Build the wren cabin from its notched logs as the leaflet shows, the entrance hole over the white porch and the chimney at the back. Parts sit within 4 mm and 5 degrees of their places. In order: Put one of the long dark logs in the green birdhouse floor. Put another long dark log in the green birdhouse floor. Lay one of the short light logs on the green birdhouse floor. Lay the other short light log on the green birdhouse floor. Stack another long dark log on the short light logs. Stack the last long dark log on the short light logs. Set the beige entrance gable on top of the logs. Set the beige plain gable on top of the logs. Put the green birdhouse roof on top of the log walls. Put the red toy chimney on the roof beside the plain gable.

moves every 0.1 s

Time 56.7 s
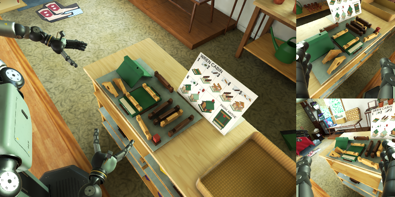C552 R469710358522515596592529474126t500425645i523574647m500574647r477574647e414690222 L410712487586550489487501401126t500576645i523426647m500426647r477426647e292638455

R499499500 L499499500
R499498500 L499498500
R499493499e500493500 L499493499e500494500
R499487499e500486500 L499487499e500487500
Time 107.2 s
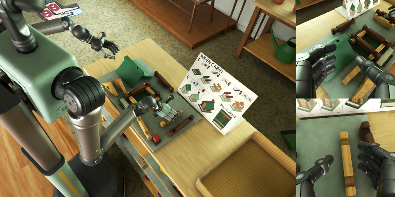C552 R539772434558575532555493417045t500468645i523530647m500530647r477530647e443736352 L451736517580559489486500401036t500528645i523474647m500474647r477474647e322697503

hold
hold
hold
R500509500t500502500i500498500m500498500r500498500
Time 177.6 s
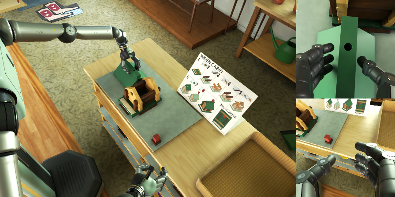C552 R511723330542559569585500448036t500472644i523526646m500526647r477526646e410692270 L479771523535585461422503438045t500533645i523470646m500470647r477469646e399683497

L507493535503495496500e491476525
L501522479495505503500t500498500e499489507
L505519482t500499500e502492502
Le501489505
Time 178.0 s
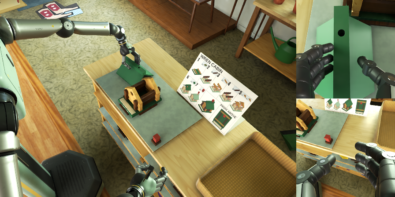C552 R511723330542559569586500448036t500472644i523526646m500526647r477526646e410692270 L479769528538585464424506435044t500531645i523470646m500470647r477470646e396680502

hold
hold
hold
L505505506499499500500
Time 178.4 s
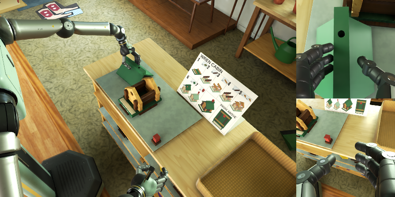C552 R511723330542559569586500448036t500472644i523526646m500526647r477526646e410692270 L479769528538585464424506435044t500531645i523470646m500470647r477470646e396680502

L507505506499496500500i500502500
L510507508500493500500e501490504
L510506509500492501500i500501500
L509507508500493501500
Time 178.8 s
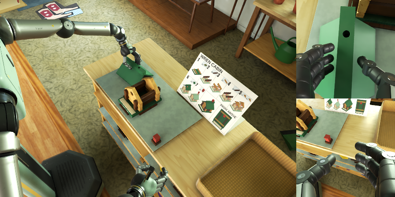C552 R511723330542559569586500448036t500472644i523526646m500526647r477526646e410692270 L481769529540585466430505429044t500531645i523471646m500470647r477470646e396680502

hold
L506505506
hold
hold
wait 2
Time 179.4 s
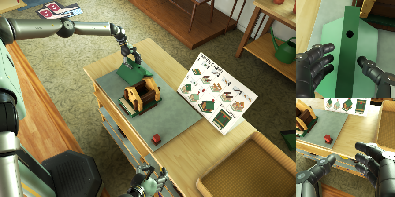C552 R511723330542559569586500448036t500472644i523526646m500526647r477526646e410692270 L481769530541585468432506427044t500531645i523471646m500470647r477470646e397680502

L506505505t500497500i500503500m500503500r500503500e502493502
L506505504t500493500i500507500m500507500r500507500e503493501
Lt500490500i500510500m500510500r500509500
Lt500495500i500503500m500504500r500503500
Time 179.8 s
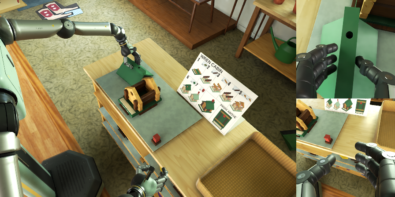C552 R511723330542559569586500448036t500472644i523526646m500526647r477526646e411692270 L481769529541585468432506427030t500525645i523478647m500477647r477477646e397680501

Lt500494498i500503499m500503499r500503499
Lt500487495i500505498m500505498r500505498
Lt500480492i500510497m500510497r500510497
Lt500481492i500510497m500510497r500510497
Lt500481493i500512497m500511497r500511497
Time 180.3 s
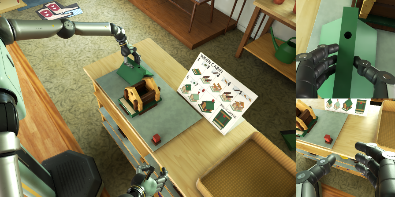C552 R511723330542559569586500448036t500472644i523526646m500526647r477526646e411692270 L481769529541585468432506427023t500520643i523480646m500480646r477480645e397680501

Lr500511497
L505499506499499501500
L505490506t500481492
L505479506
L504468505
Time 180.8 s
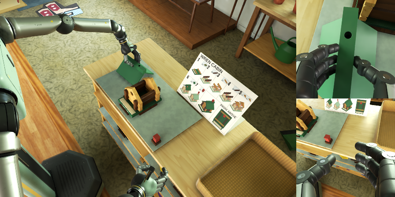C552 R511723330542559569586500448036t500472644i523526646m500526647r477526646e410692270 L482764530541585468433505426023t500520644i523480646m500480646r477480646e396674505

L503460504499500500500
L503456502498499500500
L503452500497498499500
L503451499497497497500
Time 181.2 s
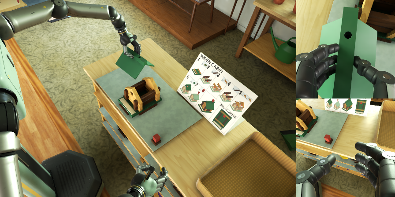C552 R511723330542559569586500448036t500472644i523526646m500526647r477526646e410692270 L482744529543584467434504425023t500520644i523480646m500480646r477480646e389659515

L503453496497494497500
L504457491497491497500
L505466486497488496500
L506478482497486496500
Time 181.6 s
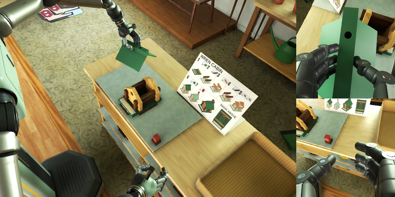C552 R511723330542559569586500448036t500472644i523526646m500526647r477526646e410692270 L484725525551581470444505417023t500520644i523480646m500480646r477480646e377650524

L507487479498484496500
L507494478498483495500
L506497479498484495500
L506499479498485496500e492517503
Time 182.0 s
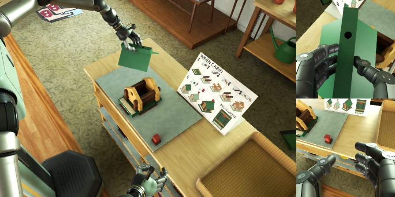C552 R511723330542559569586500448036t500472644i523526646m500526647r477526646e411692270 L486721515562576483466506406023t500520644i523480646m500480646r477480646e368652528

L507498479499486497500e495534499
L506500481499487498500e500549493
L506499483500487498500e506555486
L507497483500486498500e513559476
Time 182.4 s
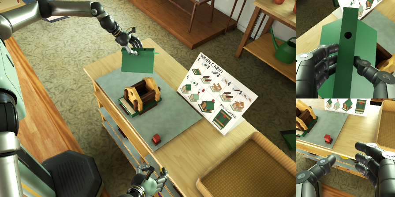C552 R511723330542559569586500448036t500472644i523526646m500526647r477526646e411692270 L488720507567574495486506401023t500520644i523480646m500480646r477480646e368671526

L507498481500485499500e521564464
L507499481501485500500e527563452
L508500480501484500500e531559441
L508500479500483500500e532549435
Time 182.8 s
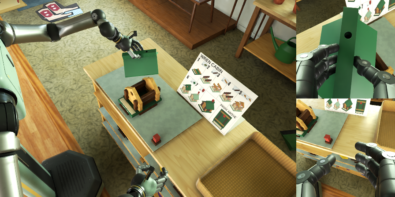C552 R511723330542559569585500448036t500472644i523526646m500526647r477526646e411692270 L490719500566574509505507400023t500520644i523480646m500480646r477480646e376698508

L508501478500482500500e530536436
L508501478500482500500e526524443
L508501477500483501500e524514451
L508502476499483503500e524508456
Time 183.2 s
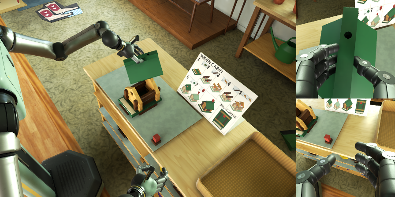C552 R511723330542559569586500448036t500472644i523526646m500526647r477526646e411692270 L493720491561575525531507405023t500520644i523480646m500480646r477480646e386709487

L508505476498483505500e524503458
L508509477497484506500e522499463
L508515479496485507500e519496470
L507521481495487507500e515495477
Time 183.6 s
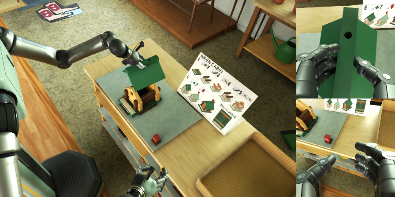C552 R511723330542559569585500448036t500472644i523526646m500526647r477526646e411692270 L496724480546581536555507416023t500520644i523480646m500480646r477480646e394709474

L505528486494490507500e509497483
L503532492495493506500e503500489
L501529496e499503495
L500520499499499501500e497504498
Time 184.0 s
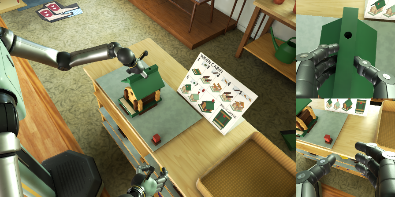C552 R511723330542559569586500448036t500472644i523526646m500526647r477526646e410692270 L497736475534587535563506423023t500520644i523480646m500480646r477480646e395709471

L500511501
hold
L501501501
hold
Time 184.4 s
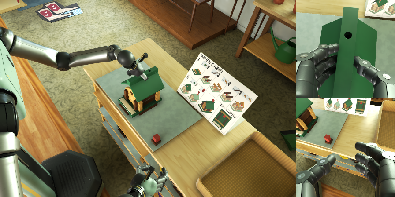C552 R511723330542559569586500448036t500472644i523526646m500526647r477526646e410692270 L497738475534587535563506423023t500520644i523480646m500480646r477480646e394710472

hold
Lt500481493i500512496
L501502502
L503504502
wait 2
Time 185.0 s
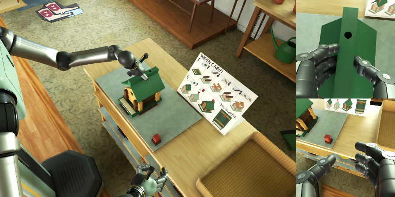C552 R511723330542559569586500448036t500472644i523526646m500526647r477526646e411692270 L497739475534587535563506423023t500520644i523480646m500480646r477480646e394709472

hold
L497507498500500498500
L494513496500500497500
L494511498500500498500
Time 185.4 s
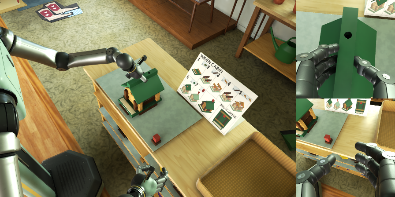C552 R511723330542559569586500448036t500472644i523526646m500526647r477526646e411692270 L496742473536586535563505423023t500520644i523480646m500480646r477480646e392711473

hold
L501501501
L501502501500500500500
hold
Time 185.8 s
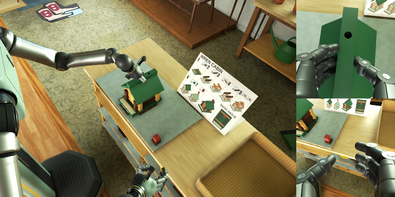C552 R511723330542559569586500448036t500472644i523526646m500526647r477526646e411692270 L496742473537586535563505423023t500520644i523480646m500480646r477480646e391711473

hold
L500501502501500498500
L500502502503500496500e496502505
L500504501503500496500
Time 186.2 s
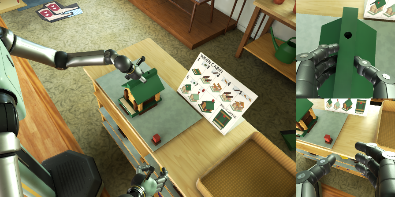C552 R511723330542559569586500448036t500472644i523526646m500526647r477526646e411692270 L496742473540583538564505423023t500520644i523480646m500480646r477480646e390712476

L499506500502500497500
L499506500501500498500
L498505499501500499500
L498505500500500500500
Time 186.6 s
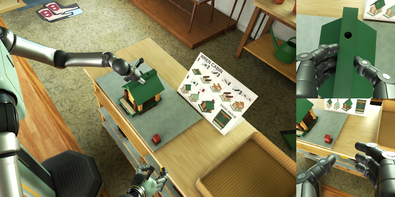C552 R511723330542559569586500448036t500472644i523526646m500526647r477526646e411692270 L495744473542581540564504423023t500520644i523480646m500480646r477480646e388713478

L500506501499500501500
L502506502498500502500e502502490
L503506503497500503500
L502506503497500504500
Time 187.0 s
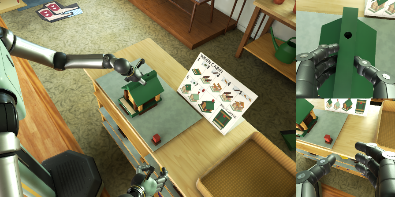C552 R511723330542559569586500448036t500472644i523526646m500526647r477526646e411692270 L495746473539584537564504423023t500520644i523480646m500480646r477480646e387714476

L503505503498500503500
L502506502499501502500
L501507502
hold
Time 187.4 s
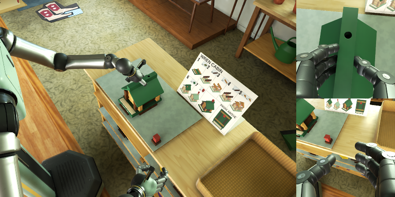C552 R511723330542559569586500448036t500472644i523526646m500526647r477526646e411692270 L496748473537586536563505423023t500520644i523480646m500480646r477480646e388714474

hold
L501501501
hold
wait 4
R501506511499502500500t500497500i500503500m500503500r500503500 L501502501t500489496i500507497m500506498r500506498
